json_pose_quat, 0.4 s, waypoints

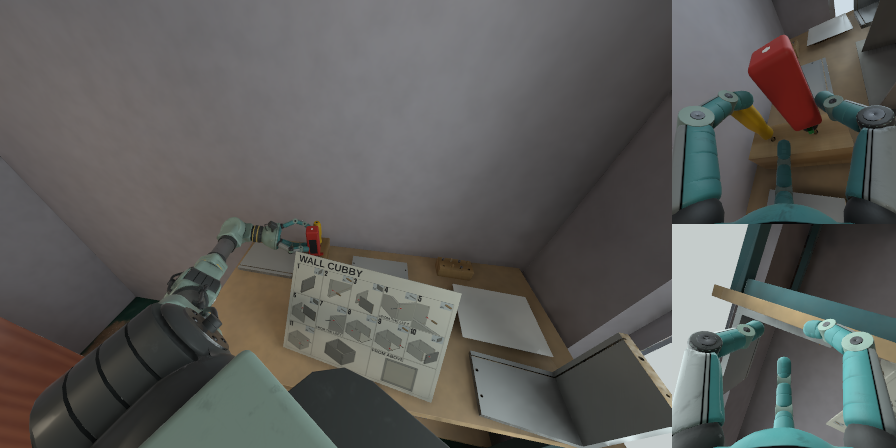R 335 -242 821, 92 1 -39, 5 99 14, 50, tips 0 -33 146, 29 16 147, -28 16 146. L 479 513 962, 66 -72 -23, -72 -69 8, 75, tips 0 46 147, 40 -23 147, -39 -23 147. Base. Head 39 39. Camera 89 56 1510, 61 49 -63, 63 -78 0
{"right": {"position": [0.335, -0.242, 0.821], "rotation": [0.548, 0.057, 0.833, 0.044], "gripper": 0.050, "thumb": [0.000, -0.033, 0.146], "index": [0.029, 0.016, 0.147], "middle": [-0.028, 0.016, 0.146]}, "left": {"position": [0.479, 0.513, 0.962], "rotation": [0.272, 0.731, -0.287, 0.556], "gripper": 0.075, "thumb": [0.000, 0.046, 0.147], "index": [0.040, -0.023, 0.147], "middle": [-0.039, -0.023, 0.147]}, "base": [0.000, 0.000, 0.000], "head": [0.681, 0.674]}

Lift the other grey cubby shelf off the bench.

{"right": {"thumb": [0.000, -0.034, 0.147], "index": [0.028, 0.016, 0.147]}, "left": {"position": [0.477, 0.515, 0.963], "gripper": 0.079, "thumb": [0.000, 0.052, 0.147], "index": [0.044, -0.025, 0.147], "middle": [-0.044, -0.026, 0.147]}}
